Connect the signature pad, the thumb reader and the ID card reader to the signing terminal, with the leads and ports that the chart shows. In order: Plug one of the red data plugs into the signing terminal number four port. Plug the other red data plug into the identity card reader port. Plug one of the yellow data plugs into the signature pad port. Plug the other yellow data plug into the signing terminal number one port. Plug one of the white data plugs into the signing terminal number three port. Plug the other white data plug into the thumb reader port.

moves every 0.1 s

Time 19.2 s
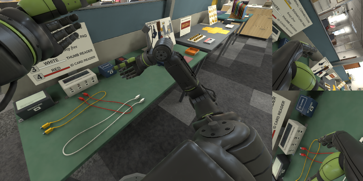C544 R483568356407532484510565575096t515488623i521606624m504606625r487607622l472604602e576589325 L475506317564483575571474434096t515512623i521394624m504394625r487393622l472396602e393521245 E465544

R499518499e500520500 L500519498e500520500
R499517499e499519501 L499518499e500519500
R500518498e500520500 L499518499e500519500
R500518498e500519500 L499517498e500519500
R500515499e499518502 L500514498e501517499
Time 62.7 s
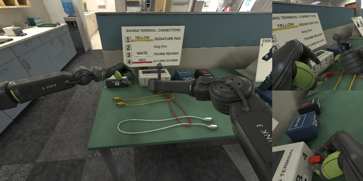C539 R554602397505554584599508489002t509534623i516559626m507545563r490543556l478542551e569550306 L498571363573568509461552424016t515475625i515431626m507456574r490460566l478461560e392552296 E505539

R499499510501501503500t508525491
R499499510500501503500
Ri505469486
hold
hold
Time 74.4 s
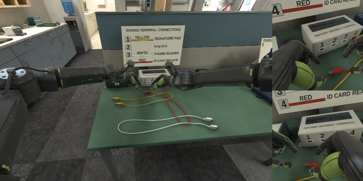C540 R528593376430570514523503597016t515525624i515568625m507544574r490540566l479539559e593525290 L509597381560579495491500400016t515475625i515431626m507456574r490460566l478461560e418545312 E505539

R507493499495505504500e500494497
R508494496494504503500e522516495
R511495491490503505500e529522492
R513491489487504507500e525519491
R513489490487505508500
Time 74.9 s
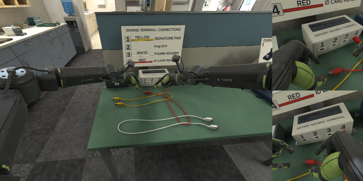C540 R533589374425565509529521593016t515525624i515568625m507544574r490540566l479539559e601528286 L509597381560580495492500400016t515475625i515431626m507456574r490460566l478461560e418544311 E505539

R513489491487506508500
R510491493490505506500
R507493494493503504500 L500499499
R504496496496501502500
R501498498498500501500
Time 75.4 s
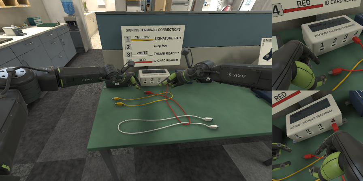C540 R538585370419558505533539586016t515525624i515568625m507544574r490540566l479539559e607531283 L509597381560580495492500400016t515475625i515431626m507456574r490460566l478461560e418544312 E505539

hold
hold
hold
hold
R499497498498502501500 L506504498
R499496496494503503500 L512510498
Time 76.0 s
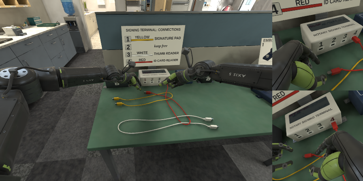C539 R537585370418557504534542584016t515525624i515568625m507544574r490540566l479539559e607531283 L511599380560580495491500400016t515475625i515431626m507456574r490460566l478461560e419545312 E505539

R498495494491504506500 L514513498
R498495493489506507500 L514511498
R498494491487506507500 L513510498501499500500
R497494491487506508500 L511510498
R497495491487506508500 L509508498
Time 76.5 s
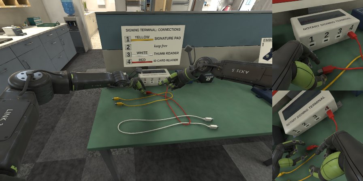C540 R536582366411546502534564568016t515525624i515568625m507544574r490540566l479539559e608531282 L518605380560580496492500400016t515475625i515431626m507456574r490460566l478461560e425548314 E505539

R497494492487506508500 L506506498500500500500t500494500i500506500
R498494492487506508500 L505506499
R498494491487506507500 L504505499t499494500i500506500
R498495493490505506500 L502502499t499495500i500506500
R498496495493503504500 Lt499495500i500506500
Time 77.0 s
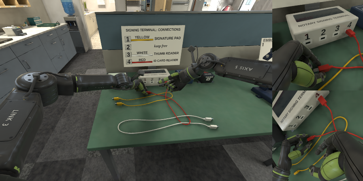C539 R535579363406534503531582549016t515525624i515568625m507544574r490540566l479539559e608532282 L520608380560580496492500400004t516467625i515440626m507456574r490460566l478461560e428550315 E505539

R499498497496502502500 L500501499t499495500i501506500
hold
Lt499493498i501507498
Lt500488495i502512495m500500497r500500497l501500497
Lt501484494i503515494
L500499499m500500497r500500497
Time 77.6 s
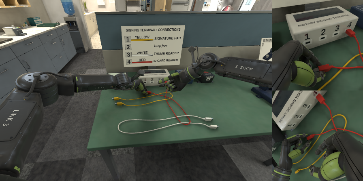C539 R535579362406533503530583547016t515525624i515568625m507544574r490540566l479539559e608532282 L520608380560580496492500400001t516465624i517443626m507456571r490460563l479461557e428550315 E505539

L500493499t500485495i502514495m500500497r500500497l501500498
L500485499t500487496i501512496m500500497l501500498
L499477497502501499500t500492497i500508497m500500497r500500497l500500498
L498473493505503499500t501493498i501506498m500500497r500500497l500500498
L497476489509507498500m500500497r500499498l500499498
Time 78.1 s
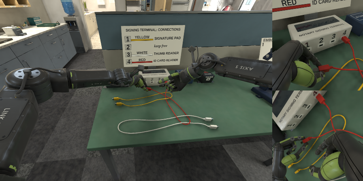C540 R535579362406533503530583547016t515525624i515568625m507544574r490540566l479539559e608532282 L520598378561579498489506401002t516466624i516442626m507456567r490460559l479461554e425546314 E505539

L497480486512510497500m500499498
L497482484514510496500i501508498l500499499
L497483483515510496500i501507498r499498499
L497483483514511496500
L498483484514511496500
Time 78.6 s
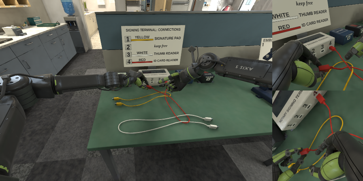C539 R535579362406533503530583547016t515525624i515568625m507544574r490540566l479539559e609532282 L519589370567574505471532410002t516466624i516442626m507455565r490458558l479459553e414549310 E505539

L498483484515511495500
L497484484514511496500
L497487487511509497500
L498490491508506497500
L499495495504503498500
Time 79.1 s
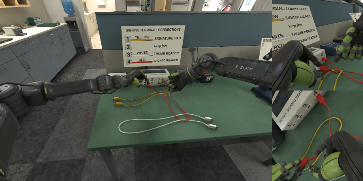C539 R535579362406533503530583547016t515525624i515568625m507544574r490540566l479539559e609532282 L518582364573568509461552424002t516466624i516442626m507455565r490458558l479459553e406555306 E505539

L500498498
hold
hold
hold
hold
R500500500501497503500 L500484499
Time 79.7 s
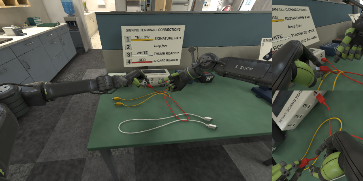C539 R535579362406533503530583547016t515525624i515568625m507544574r490540566l479539559e609532282 L518582364573568509461552424002t516466624i516442626m507455565r490458558l479459553e406555306 E505539

R501500502503495506500 L500471499
R503500504505493509500 L500477498t502492498
R503500505506492511500 Lt502493498
R503502505506491512500
R502501506507490513500 Lt501493498
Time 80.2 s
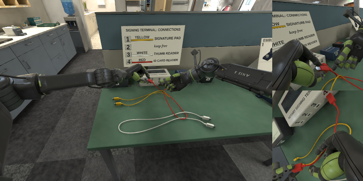C539 R536579365402517492509582557016t515525624i515568625m507544574r490540566l479539559e611544283 L518574364573568509461552424002t517466624i516442626m507455565r490458558l479459553e406548306 E505539

R502500506507490513500 Lt500493498
R502501505507491513500
R502501505507491513500
R501500505506491512500
R496499502504493508500
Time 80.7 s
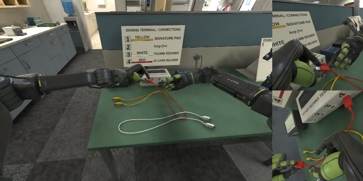C539 R537579368403496475480572566016t515525624i515568625m507544574r490540566l479539559e606559288 L518574364573568509461552424002t516465624i516442626m507455565r490458558l479459553e406548306 E505539

R492499499503496505500e491505507
R494498498
hold
hold
hold
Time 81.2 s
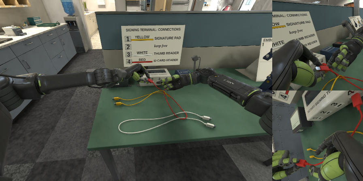C539 R535578367404492471474570567016t515525624i515568625m507544574r490540566l479539559e604560289 L518574364573568509461552424002t516465624i516442626m507455565r490458558l479459553e406547306 E505539

hold
hold
hold
hold
hold
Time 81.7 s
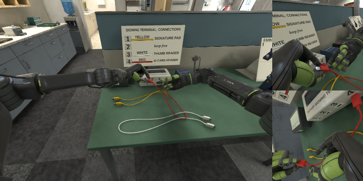C540 R535578368404492471474570567016t515525624i515568625m507544574r490540566l479539559e604560289 L518574364573568509461552424002t516465624i516442626m507455565r490458558l479459553e406548306 E505539

hold
hold
hold
hold
hold
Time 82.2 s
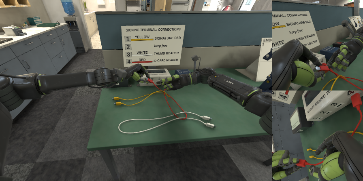C540 R535578368404492472474570567016t515525624i515568625m507544574r490540566l479539559e604560289 L518574364573568509461552424002t516465624i516442626m507455565r490458558l479459553e406548306 E505539

hold
hold
hold
hold
hold
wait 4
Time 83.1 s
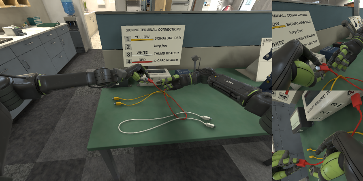C540 R535578368404492472474570567016t515525624i515568625m507544574r490540566l479539559e604560289 L518574364573568509461552424001t516465624i516442626m507455565r490458558l479459553e406548306 E505539

hold
hold
hold
hold
hold
hold
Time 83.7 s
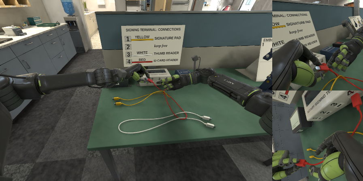C540 R535578368404492471474570567016t515525624i515568625m507544574r490540566l479539559e604560289 L518574364573568509461552424001t516465624i516442626m507455565r490458558l479459553e406548306 E505539

hold
hold
hold
hold
hold
hold
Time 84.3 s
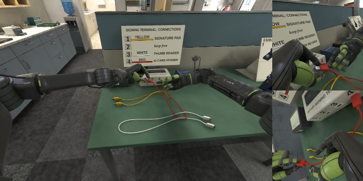C540 R535578368404492471474570567016t515525624i515568625m507544574r490540566l479539559e604560289 L518574364573568509461552424001t516465624i516443626m507455565r490458558l479459553e406548306 E505539

hold
hold
hold
hold
hold
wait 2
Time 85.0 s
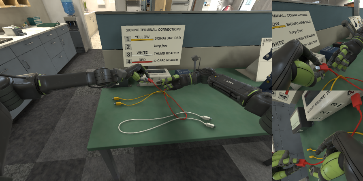C540 R535578368404492471474570567016t515525624i515568625m507544574r490540566l479539559e604560289 L518574364573568509461552424000t516464624i516443626m507455565r490458558l479459553e406547306 E505539

hold
hold
hold
hold
hold
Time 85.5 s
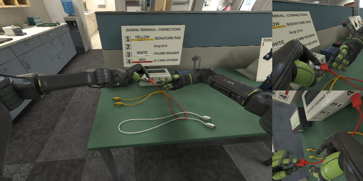C540 R535578368404492471474570567016t515525624i515568625m507544574r490540566l479539559e604560289 L518574364573568509461552424000t516464624i516443626m507455565r490458558l479459553e406547306 E505539

hold
hold
R492497498501500502500
R485496497501500503500
R483496496501500503500
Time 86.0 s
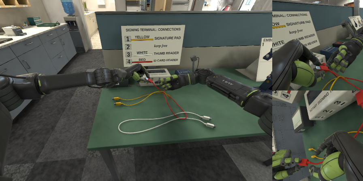C540 R533578367405491471473569567016t515525624i515568625m507544574r490540566l479539559e604561289 L518574364573568509461552424001t516465624i516443626m507455565r490458558l479459553e406548306 E505539

R484495497501500503500
R486496497501500503500
R488497496
R490497496
R491497496
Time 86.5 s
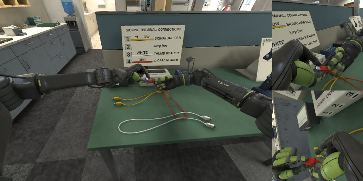C540 R525576366405487471470567568016t515525624i515568625m507544574r490540566l479539559e603562290 L518574364573568509461552424002t516465624i516442626m507455565r490458558l479459553e406547306 E505539

hold
R498499498
hold
hold
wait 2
R498498498501500501500
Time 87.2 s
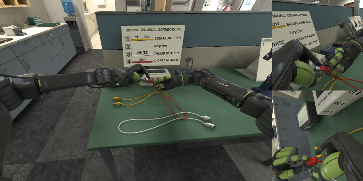C540 R524576365405487471470567568016t515525624i515568625m507544574r490540566l479539559e603562290 L518574364573568509461552424002t516465624i516442626m507455565r490458558l479459553e406547306 E505539

R496499497502501502500t500504500i500495500
R495499497502501503500
R495499497502501503500t500504500i500495500
Rt500504500i500495500
R499499498t500504500i500495500
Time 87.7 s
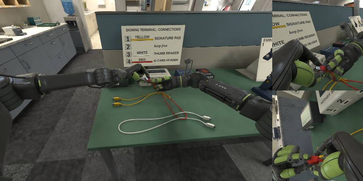C540 R522576365405484472469563571008t515530624i515562626m507544574r490540566l479539559e604564289 L518574364573568509461552424002t516465624i516442626m507455565r490458558l479459553e406547306 E505539

Rt500504500i501495500
Rt500501500i500498500
Rt500506499i501492498m500500499r500500499
Rt501512497i502487496m500500497r500500497l500500497
Rt501514496i502485495l501500497
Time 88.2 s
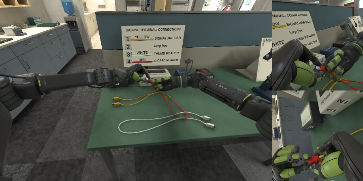C540 R522576364405484472469563571005t515532625i516559626m507544573r490540565l479539558e604564289 L518574364573568509461552424002t516465624i516442626m507455565r490458558l479459553e406547306 E505539

Rt501514496m500500497r500500497
Rm500500497r500500497l501501498
Ri502485495m500500497r500500497l500500498
Rm500500497r500500497l500500498
Rt501514496m500500497r500500497l500500498
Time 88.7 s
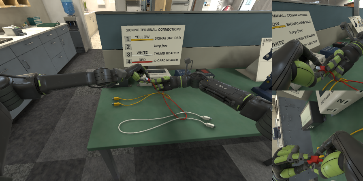C540 R522576364405484472469563571004t515532625i516559626m507544568r490540560l479540555e604564289 L518574364573568509461552424002t516465624i516442626m507455565r490458558l479459553e406547306 E505539

hold
Rm500500497r500501498l500501498
Lt501495499i500506498
Rm500500497 Lt500498500i500502500
Ri503485495m500501498r499501499l500501499 Lt500501500i500499500
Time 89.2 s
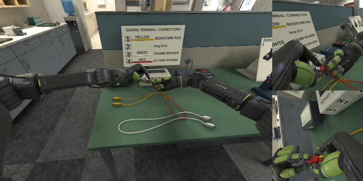C540 R522576364405484472469563571004t515532625i516559626m507544564r491541558l479541552e604564289 L518574364573568509461552424003t516466625i516442626m507455565r490458558l479459553e406547306 E505539

Lt500503500i500497500
Lt500505500i500495500
Rt501515496r500501499 Lt500510499i499489499m500501503r500502503l500500502
Lt499506500i499492500m500501504r500501505
Lm500500503l500501505
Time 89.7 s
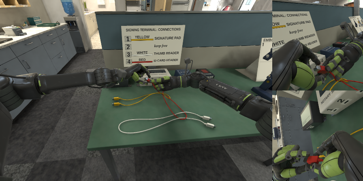C540 R522576364405484472469563571005t514532625i517559626m507545563r490542556l478542551e604564289 L518574364573568509461552424016t515475624i515432626m507456568r490459561l478460554e406547306 E505539

Lm500500502r500500503
Li500501500m499500502r500500502l501501504
L498497499r500500502
L490489498m500500502r500500502
L483483497m500500502
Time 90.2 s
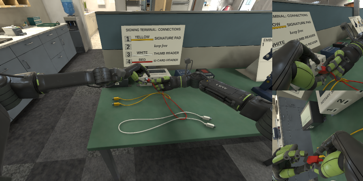C540 R522576364405484472469563571005t514532625i517559626m507545563r490542556l478541551e604564289 L516572364573568509461552424016t515475625i515431626m506456570r490459565l479461559e405545305 E505539

L487487497m500500502r500501501
Re497511501 Lm500500502
Re497516499 Lm500500502
R500501500e497514499 L501499499m500500502
R502500499500501499500e499512498 L496494498
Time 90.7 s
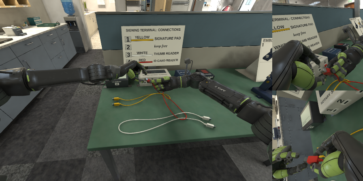C540 R522577364405484472469563571005t514532625i517559626m507545563r490542556l478541551e604569288 L513570363573568509461552424016t515475625i515431626m506457574r490460566l479461559e403541303 E505539

R507500499500504497500e506507493 L484483496
R514500501501508494500 L480480495
R521502502502512491500 L488488497
R525503503503514490500
R526504504503515489500
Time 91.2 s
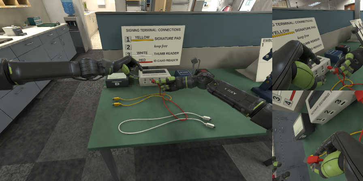C539 R530578366401497488489564576005t514532625i517559626m507545563r490542556l478541551e612567282 L507564363573568509461552424016t515475625i515431626m506457574r490460566l479461559e400532299 E505539

R525503504502515489500
R525503503502515489500
R524503503502515489500
R524503503502515489500
R524503503502516488500e507466490
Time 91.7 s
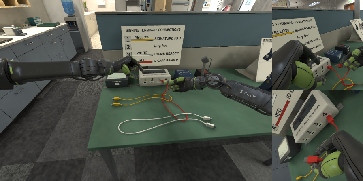C539 R544582369403517517524560576005t514532625i517559626m507545563r490542556l478541551e620555274 L507564363573568509461552424016t515475625i515431626m506457574r490460566l479461559e400532298 E505539

R524503503503516488500e503464493 L500499499
R524503504503515489500e500469495
R524504504502515489500
R523503503502515489500
R523503503502516489500e501495497
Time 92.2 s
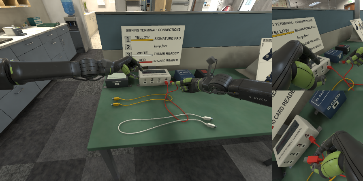C539 R557585372417535544556549567005t514532625i517559626m507545563r490542556l478541551e621541271 L507564363573568509461552424016t515475625i515431626m506457574r490460566l479461559e400532299 E505539

R524503504503516489500
R523503505503516489500
R522504504502516489500
R521503504503515489500
R521503504503515489500
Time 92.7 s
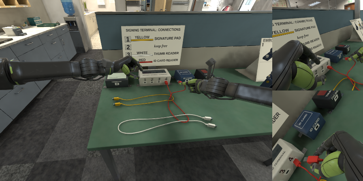C539 R571589376442547567582532548005t514532625i517559626m507545563r490542556l478541551e621542271 L507564363573568509461552424016t515475625i515431626m506457574r490460566l479461559e400532299 E505539

R522504504503515490500
R522504504503515490500
R521505504502515489500e489500514
R521504504502516489500e487498515
R521504504502516489500
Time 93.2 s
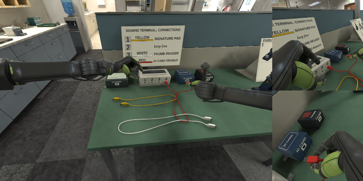C539 R585592379474553581596512523005t514532625i517559626m507545563r490542556l478541551e616543277 L507564363573568509461552424016t515475625i515431626m506457574r490460566l479461559e400532299 E505539

R519506505502514489500
R517507508502512491500
R512509511501509493500
R506511516500506496500
R501512517
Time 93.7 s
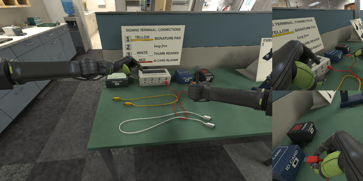C539 R594597385498553585600497504005t514532625i517559626m507545563r490542556l478541551e608547286 L507564363573568509461552424016t515475625i515431626m506457574r490460566l479461559e400532298 E505539

R499510515
R499505509
R499502503500500499500
hold
R500499499500500500500
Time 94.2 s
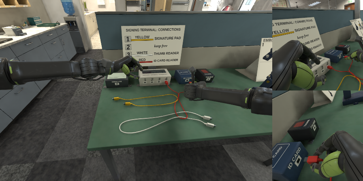C539 R593600390499553585600497503005t514532625i517559626m507545563r490542556l478541551e605549289 L507564363573568509461552424016t515475625i515431626m506457574r490460566l479461559e400532298 E505539

hold
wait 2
R499501503501502504500
R498503506502504508500
R498503507501504506500
R499501506500502503500
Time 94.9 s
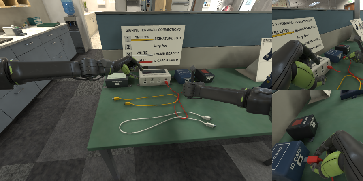C539 R593602392499552585600504499005t514532625i517559626m507545563r490542556l478541551e603551291 L507564363573568509461552424016t515475625i515431626m506457574r490460566l479461559e400532298 E505539

R500499503
hold
hold
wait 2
R500498500
hold
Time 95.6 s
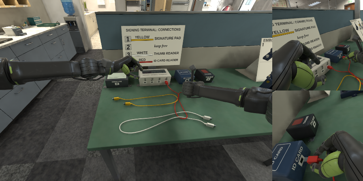C539 R593602393499552585600505498005t514532625i517559626m507545563r490542556l478541551e602551291 L507564363573568509461552424016t515475625i515431626m506457574r490460566l479461559e400532298 E505539

hold
hold
hold
R500499501501500501500
R500499503501499502500
R500500503501500502500
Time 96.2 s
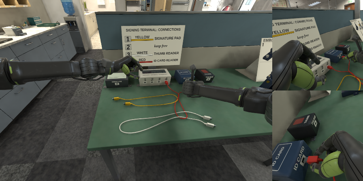C539 R593602395497551586600507499005t514532625i517559626m507545563r490542556l478541551e602551291 L507564363573568509461552424016t515475625i515431626m506457574r490460566l479461559e400532298 E505539

R500499503
R499499503500501501500
R499499502500501501500
R500499502500501501500
R499498502500501502500
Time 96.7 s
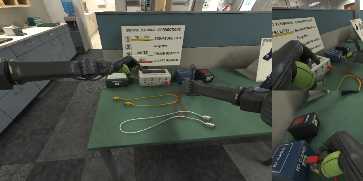C539 R593602396498551586600509497004t513532625i517559626m507545563r490542556l478541551e600552293 L507564363573568509461552424016t515475625i515431626m506457574r490460566l479461559e400532298 E505539

R499498503
R499499503500501501500
Rt505515495r500501499
R499499502
hold
